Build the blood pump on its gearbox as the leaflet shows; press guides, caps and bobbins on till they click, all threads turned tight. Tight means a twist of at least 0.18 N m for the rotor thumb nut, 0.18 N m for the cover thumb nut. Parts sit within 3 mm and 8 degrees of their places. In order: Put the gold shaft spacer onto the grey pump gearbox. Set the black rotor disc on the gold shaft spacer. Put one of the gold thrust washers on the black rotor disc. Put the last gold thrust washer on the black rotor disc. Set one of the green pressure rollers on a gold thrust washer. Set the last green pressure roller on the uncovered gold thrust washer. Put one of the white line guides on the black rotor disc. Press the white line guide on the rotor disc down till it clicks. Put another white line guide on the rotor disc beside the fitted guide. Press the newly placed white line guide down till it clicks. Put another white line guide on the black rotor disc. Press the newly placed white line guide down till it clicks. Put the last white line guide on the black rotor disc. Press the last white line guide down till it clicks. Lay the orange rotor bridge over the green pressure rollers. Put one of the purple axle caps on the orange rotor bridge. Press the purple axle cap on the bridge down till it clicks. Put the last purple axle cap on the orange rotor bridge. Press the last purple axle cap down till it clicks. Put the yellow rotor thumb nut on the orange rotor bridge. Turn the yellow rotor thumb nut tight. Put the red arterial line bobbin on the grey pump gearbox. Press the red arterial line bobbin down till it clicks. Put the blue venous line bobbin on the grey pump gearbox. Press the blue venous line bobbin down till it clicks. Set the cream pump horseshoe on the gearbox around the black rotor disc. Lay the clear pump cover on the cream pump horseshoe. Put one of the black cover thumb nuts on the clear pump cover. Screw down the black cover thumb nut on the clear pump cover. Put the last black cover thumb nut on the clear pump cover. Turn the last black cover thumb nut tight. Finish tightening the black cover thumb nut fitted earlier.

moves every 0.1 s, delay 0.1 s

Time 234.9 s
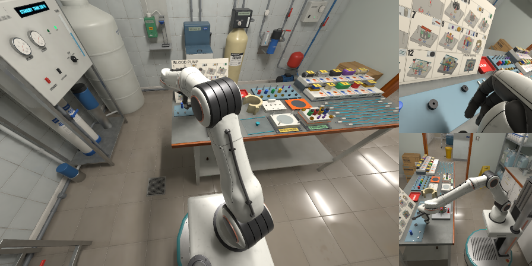C550 R487645431506600502574495567013t524542654i525591657m509562605r486558593l470555585e509552315

R466509534502490501500
R468508532502490501500
R476509525501493502500
R485512515
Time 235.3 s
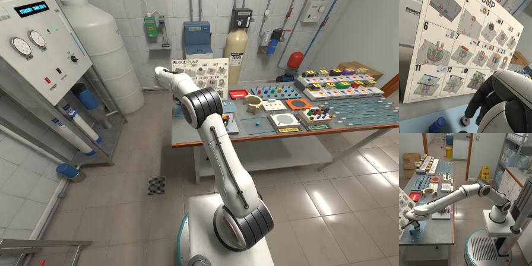C550 R474649443505600503565494576013t524542654i525591657m509562605r486558593l470555585e503562323

R494510507502499501500
R498505502
hold
hold
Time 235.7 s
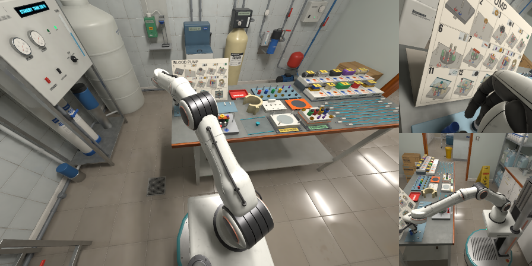C550 R471652446504600504564494577013t524542654i525591657m509562605r486558593l470555585e501567326

hold
R499504502
R497510504500499500500
R497512503
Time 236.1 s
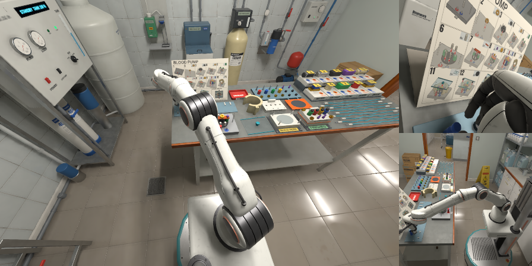C550 R470655447504600504564494577013t524542654i525591657m509562605r486558593l470555585e500569327

R498509501
R500506500501500501500
R501505500
R501502499
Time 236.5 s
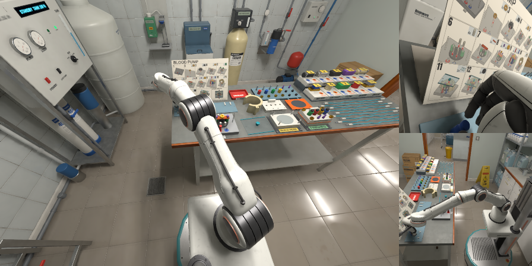C550 R470659448504600504563494577013t524542654i525591657m509562605r486558593l470555585e500571328

R501500499
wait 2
Rt500502500i500497500
Rt500505500i500495500
Ri500495500
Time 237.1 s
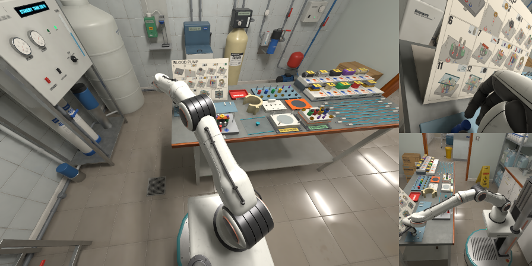C550 R470659448504600505563494577010t524544654i525589657m509562605r486558593l470555585e500571328

R501499499i500495500
Rt500502501i501495500
Ri501495500
Rt500498500i500499499
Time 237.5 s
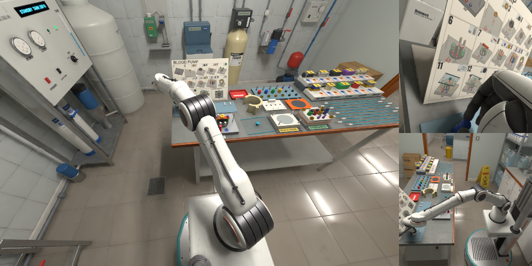C550 R470659448504600505563494577005t524547655i525584657m509562605r486558593l470555585e500571328

Rt500501498i500497498m500500499r500500499l500500499
Rt501505497i501494497m500499495r500500496l501500496
Rt501509496i501492496
Rm500500495r500500496l501501496
